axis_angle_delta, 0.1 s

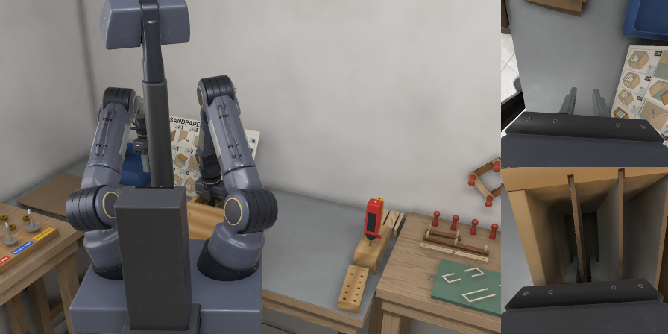R 474 -71 87, 12 -6 -99, -41 -91 0, 17. L 634 182 176, -1 0 -100, 91 -40 -1, 30. Base. Camera -1112 -225 1019, 90 2 -43, 2 -100 0

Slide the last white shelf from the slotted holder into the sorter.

right position: 0.0 0.0 0.1; rotation: -0.68 -0.72 0.10 0.6; gripper: 2.1
left position: 0.0 0.0 0.0; rotation: 1.00 0.03 0.02 0.1
base: 0.0 0.0 0.0
